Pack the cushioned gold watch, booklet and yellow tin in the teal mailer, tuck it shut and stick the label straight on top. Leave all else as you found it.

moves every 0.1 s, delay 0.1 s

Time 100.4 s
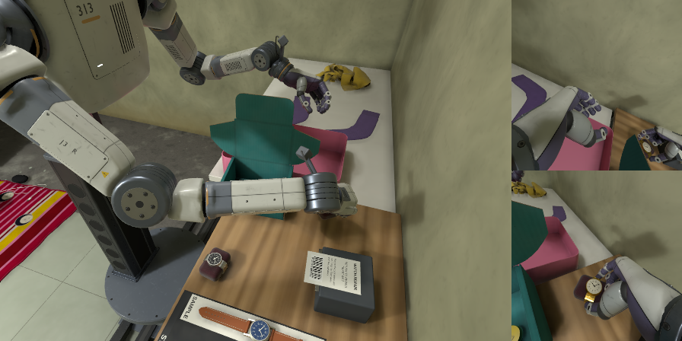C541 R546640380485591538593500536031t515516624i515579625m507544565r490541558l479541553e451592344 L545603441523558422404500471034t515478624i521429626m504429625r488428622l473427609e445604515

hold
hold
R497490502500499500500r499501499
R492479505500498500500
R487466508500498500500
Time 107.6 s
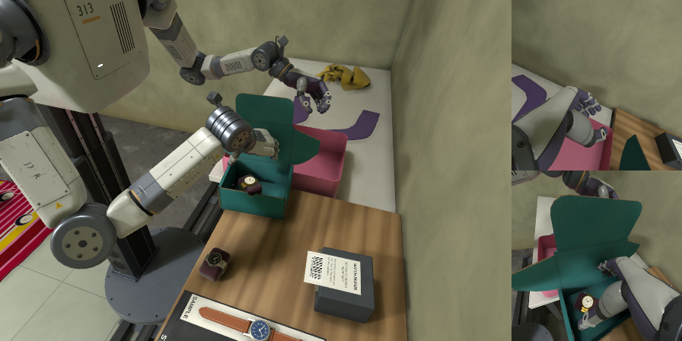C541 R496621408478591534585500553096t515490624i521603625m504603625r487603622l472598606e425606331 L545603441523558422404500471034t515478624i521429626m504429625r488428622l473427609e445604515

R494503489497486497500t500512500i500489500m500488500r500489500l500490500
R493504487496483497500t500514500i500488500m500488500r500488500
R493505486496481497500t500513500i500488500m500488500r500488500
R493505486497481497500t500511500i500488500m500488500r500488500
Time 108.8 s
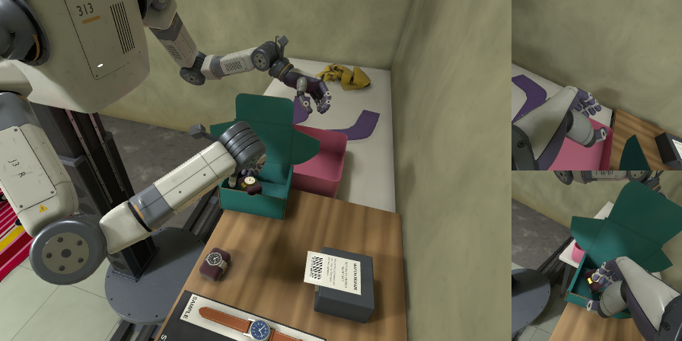C541 R488626392478597508532500595039t515521624i521574625m504575625r488573622l473575609e428597319 L545603441523558422404500471034t515478624i521429626m504429625r488428622l473427609e445604515

Rt500497500i500499500m500499500
Ri500499500
Rt500497501i500501500
hold
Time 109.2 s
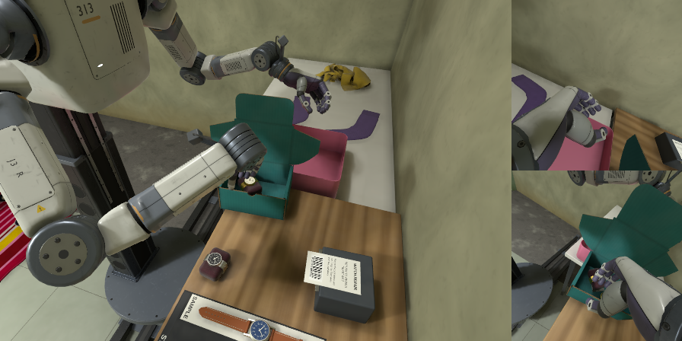C541 R486627390480598504523500597036t515521624i521572625m504573625r488573622l473575609e428596318 L545603441523558422404500471034t515478624i521429626m504429625r488428622l473427609e445604515

R500504500t500501500i500499500r500497500l500497500
R501512500t500509498i500495499m500498499
R501520500t500505500i500496500m500495500r500495500l500496500
R501526500i500497500r500497500
R500526500t500501501i500497501r500495500l500495500
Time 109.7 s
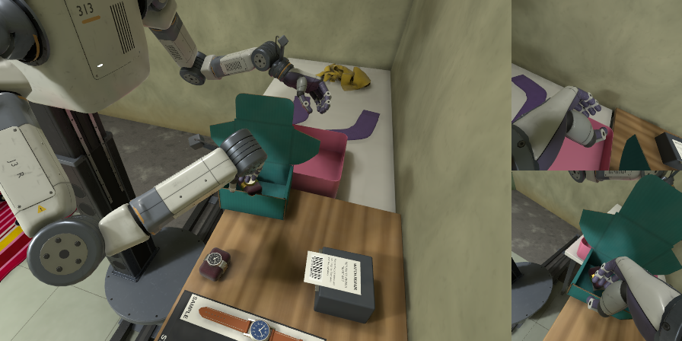C541 R487631390480598505523500597028t515527623i521568625m504571625r488570622l473572609e427597319 L545603441523558422404500471034t515478624i521429626m504429625r488428622l473427609e445604515

R500521500t500503500i500496500m500496500r500495500l500495500
R500512500500500500500t500504500i500496500m500496500r500495500l500495500
R500505500t500504500i500495500m500496500r500495500l500495500
Rt500504500i500496500m500496500r500495500l500495500
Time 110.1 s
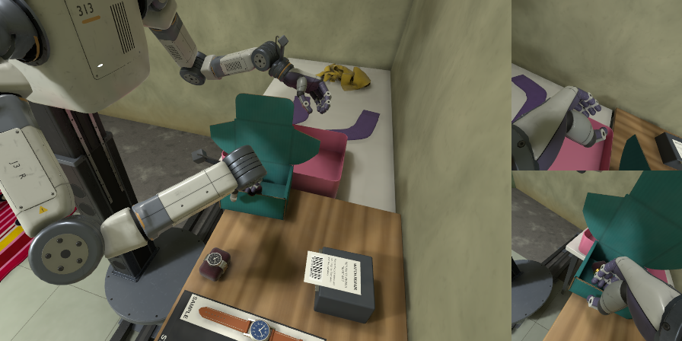C541 R487640390480598505523500597021t515529624i521564625m504565625r488564622l473566609e426599320 L545603441523558422404500471034t515478624i521429626m504429625r488428622l473427609e445604515

Rt500504500i500495500m500496500r500495500l500494500
Rt500504500i500495500m500495500r500495500l500494500
Rt500504500i500495500m500495500r500495500l500494500
Rt500504500i500495500m500495500r500495500l500494500
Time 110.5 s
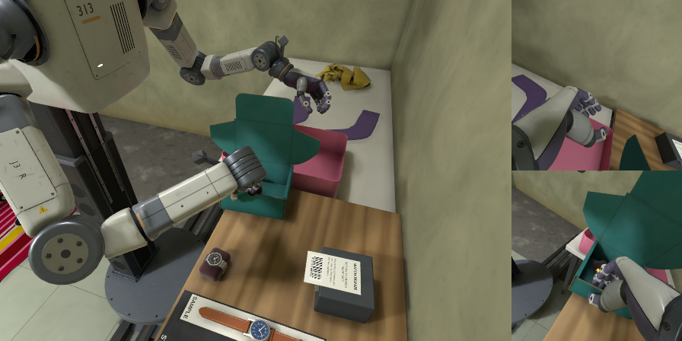C541 R487640390480598505523500597011t515534624i521559625m504560625r488558622l472559609e425599320 L545603441523558422404500471034t515478624i521429626m504429625r488428622l473427609e445604515

Rt500504500i500495500m500495500r500495500
R499500500500503500500t500504500i500495500m500495500
R498499500500509500500t499504500i500496500m500495500r500500499
R496499500500515500500t500505498i500497498m500500499r500498499l500497500
